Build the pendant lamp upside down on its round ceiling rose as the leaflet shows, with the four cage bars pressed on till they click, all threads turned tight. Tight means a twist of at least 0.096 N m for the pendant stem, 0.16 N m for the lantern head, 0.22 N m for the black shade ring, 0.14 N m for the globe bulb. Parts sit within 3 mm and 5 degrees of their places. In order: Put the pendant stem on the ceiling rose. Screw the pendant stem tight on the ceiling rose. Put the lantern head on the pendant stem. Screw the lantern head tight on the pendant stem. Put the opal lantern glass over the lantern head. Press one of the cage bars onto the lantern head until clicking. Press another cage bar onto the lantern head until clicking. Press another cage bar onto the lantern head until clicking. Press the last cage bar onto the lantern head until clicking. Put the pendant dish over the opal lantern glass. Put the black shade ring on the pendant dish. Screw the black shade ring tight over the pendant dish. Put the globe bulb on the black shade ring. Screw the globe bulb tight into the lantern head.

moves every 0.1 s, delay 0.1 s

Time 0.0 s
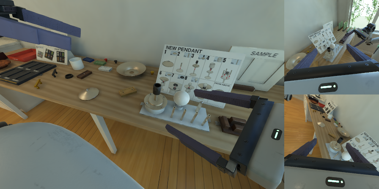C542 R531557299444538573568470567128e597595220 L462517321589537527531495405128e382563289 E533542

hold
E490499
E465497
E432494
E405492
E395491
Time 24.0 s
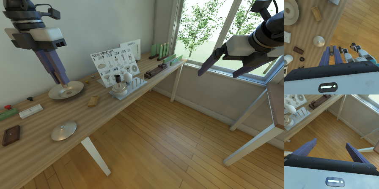C539 R580552348505582557600500490128e625540272 L427554334500600500599500486017e390511274 E500539

R502501501 L502500502 B496500508
B502500507
B509500514
B515501526
L498501501 B521501537
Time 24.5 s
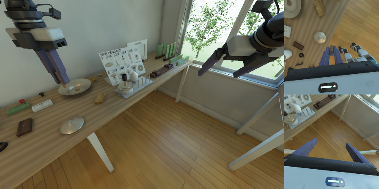C539 R580552348505582557600500491128e625540272 L427554334500600500599500486017e390510274 E500539

R498500501 B526501547
L499500500 B530501555
L499500500 B535502562
R499500501 B538503568
B541503573
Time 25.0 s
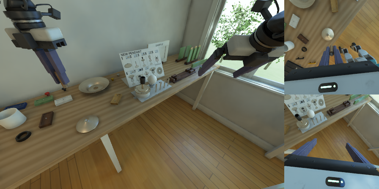C539 R580552348505582557600500491128e625540272 L427554334500600500599500486017e389511274 E500539

B543503576
B544503578
R499500500 B543503578
L499500499 B543503577
B541503573
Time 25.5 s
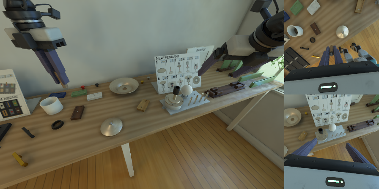C539 R580552348505582557600500491128e625540272 L427554334500600500599500486017e389511273 E500539

B539503569
B535502563
B531502556
R501500499 B527501548
L501499500 B522501538
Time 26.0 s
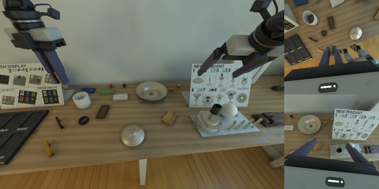C539 R580552348505582557600500491128e625540272 L427554334500600500599500486017e390511273 E500539

R501500499 B516500528
R501499498 B509500517
R502499497 L501499499 B503500507
hold
hold
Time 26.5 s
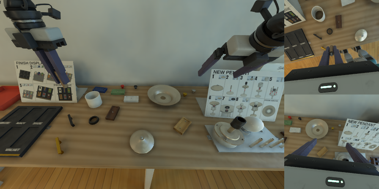C539 R580552347505582557600500490128e625540271 L427554334500600500599500486017e390510273 E500539

hold
R500500501
L500500500
hold
hold
L518512496500495500500
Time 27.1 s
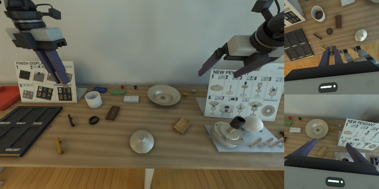C539 R580552347505582557600500491128e625540271 L427554334500600500599500486017e390510274 E500539

L537523492500490500500
L545527490500488500500
L544527490500488500500
L543528490500488499500
L543528490500488499500
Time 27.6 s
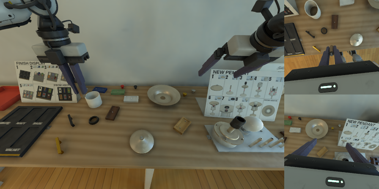C539 R580552347505582557600500491128e625540271 L445565331499600500600501503017e393512278 E500539

L544527490500488499500e519498514
L544527490500488499500e522498515
L543526490500487499500
L543527491500487499500
L543528491500488500500
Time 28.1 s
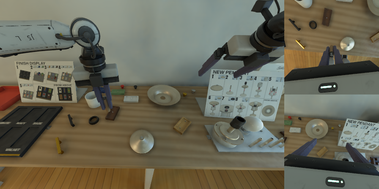C539 R580552347505582557600500491128e625540271 L471582325500600500596500529017e408513288 E500539

L543527490500488500500
L544527490501488499500
L543527491501488499500
L539527492500489499500
L533528493500490499500
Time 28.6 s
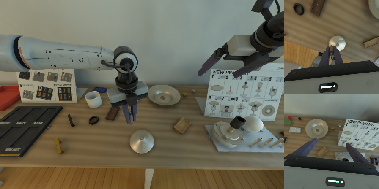C539 R580552347505582557600500491128e625540271 L492596320499600500588501548017e423516296 E500539

L520528495
L508526498
L502516500
hold
L500500500
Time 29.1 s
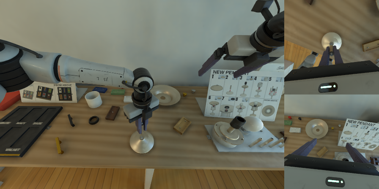C539 R580552347505582557600500491128e625540271 L502609318500600500583500555017e432522299 E500539

L500500500500499500500
hold
hold
L499502500500482500500
L499506500500464500500
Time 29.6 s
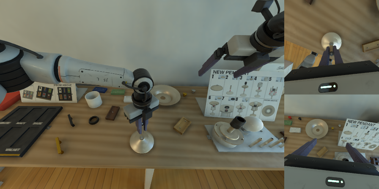C539 R580552347505582557600500491128e625540271 L502610318500600500581500559017e432522299 E500539

L500508500500458500500e504494499
L500508500500459500500
L500509500500465501500
L499511500500473500500
L500511500500484500500
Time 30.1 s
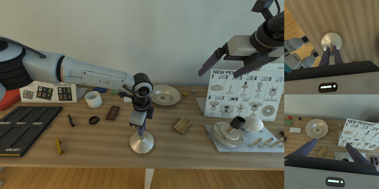C539 R580552347505582557600500491128e625540271 L502614318500600500527500596017e434521299 E500539

L500511500
L500509500
L500507500
L500506500
L500506500
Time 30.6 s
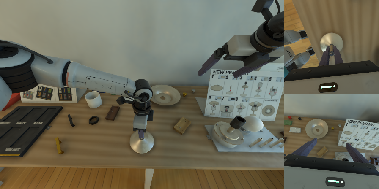C539 R580552347505582557600500491128e625540271 L502619318500600500513500599017e435523300 E500539

L499504500
hold
hold
L499502500500523500500
L499502500500545500500
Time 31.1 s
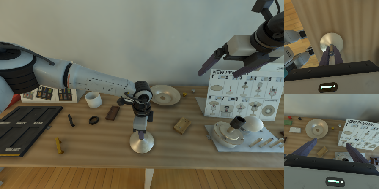C539 R580552347505582557600500491128e625540271 L502620318500600500513500599017e435524300 E500539

L499502500500553500500
L500502500500555500500
L500502500500555500500
L500502500500555500500
L500502500500555500500
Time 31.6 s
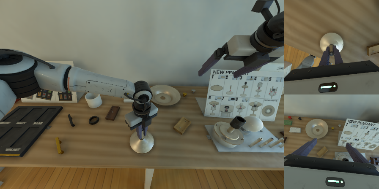C539 R580552347505582557600500491128e625540271 L502620318500600500592500539017e433528301 E500539

L500502500500555500500
L500502500500555500500e499502500
L500502500500555500500
L500503500500555500500
L500502500500555500500
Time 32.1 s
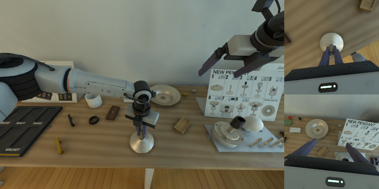C539 R580552347505582557600500491128e625540271 L502620318500600500581500441017e432530301 E500539

L501502500500555500500
L501503500500555500500
L501503500500555500500
L501502500500555500500
L501503500500555500500e500500500
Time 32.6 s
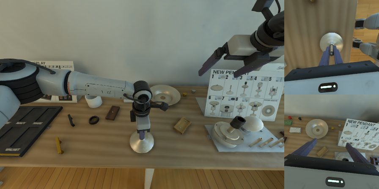C539 R580552347505582557600500491128e625540272 L502620318500600500492500400017e431533301 E500539

L501503500500555500500
L501503500500555500500
L501503499500555500500
L501503499500555500500
L500503499500555500500
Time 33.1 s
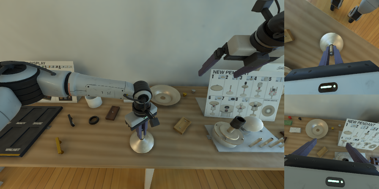C539 R580552347505582557600500491128e625540271 L502620318500600500415500447017e431534301 E500539

L500503499500555500500
L500503499500555500500
L500503499500555500500
L500502499500555500500
L500501499500554500500e500500500
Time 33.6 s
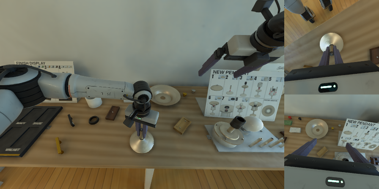C539 R580552347505582557600500491128e625540271 L502620318500600500411500545017e431536301 E500539

L500500499500551500500
L500500499500532500500
L500499499500511500500
hold
hold
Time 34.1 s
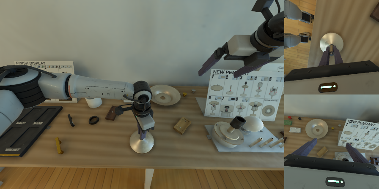C539 R580552347505582557600500491128e625540271 L502620318500600500460500592017e431536301 E500539

L500500500500500500513
hold
hold
hold
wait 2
L500500500500496500500
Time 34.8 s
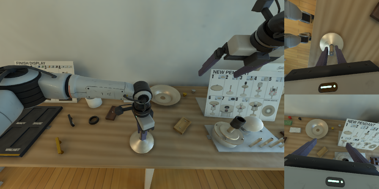C539 R580552347505582557600500491128e625540271 L502620318500600500460500592030e431536301 E500539

L500500500500477500500
L500500500500456500500
L500500500500447500500
L500500500500445500500e502495500
L500500500500445500500
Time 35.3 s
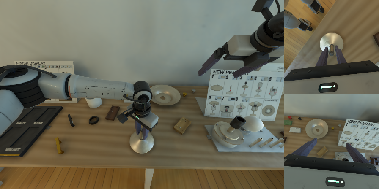C539 R580552347505582557600500491128e625540271 L502620318500600500418500557030e431536301 E500539

L500500500500445500500
L500500500500445500500
L500500501500445500500
L500500500500445500500
L500500500500445500500e502495500
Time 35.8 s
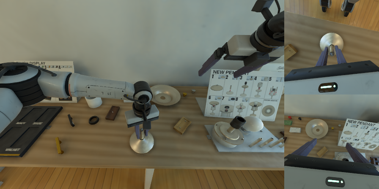C539 R580552347505582557600500491128e625540271 L502620318500600500414500449030e431534301 E500539

L500500500500445500500
L500500500500445500500
L500500500500445500500
L500499500501445500500
L500500500501445500500e500493499
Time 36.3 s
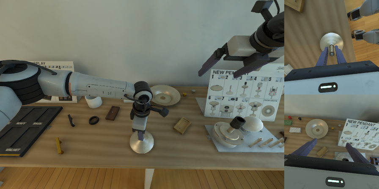C539 R580552347505582557600500491128e625540271 L502621318500600500501500400030e432532301 E500539

L500500500500445500500
L500500500500445500500
L500500500500445500500
L500500500500446500500
L500500500501446500500
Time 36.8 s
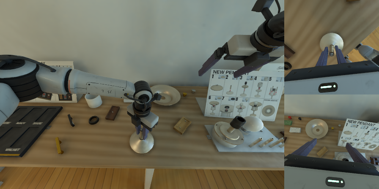C539 R580552347505582557600500491128e625540271 L502620318500600500582500442030e433530301 E500539

L500500500501445500500
L500500500500445500500e502492499
L500500500500445500500
L500500500500445500500
L500500500500445500500
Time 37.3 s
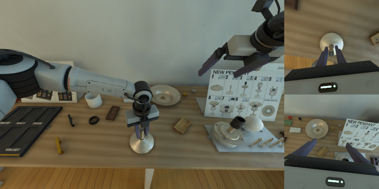C539 R580552347505582557600500491128e625540271 L502620318500600500591500541030e434527301 E500539

L500500500500445500500
L500500500500445500500
L500500500500449500500
L500500500500468500500
hold
